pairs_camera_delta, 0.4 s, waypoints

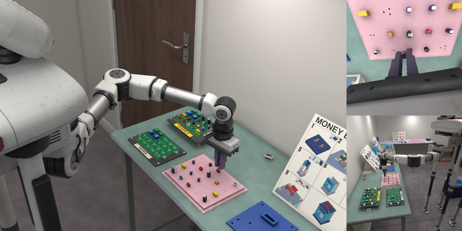R 162 169 1420, 0 85 53, -70 -38 61, 11. Base. Camera 953, 1 -85 -53

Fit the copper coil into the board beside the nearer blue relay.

position x=-90 y=-47 z=+65 rotation rx=+0.1 ry=-29.0 rz=-17.6 grip=-11 | base forward=+0 left=+0 turn_left=+0.0
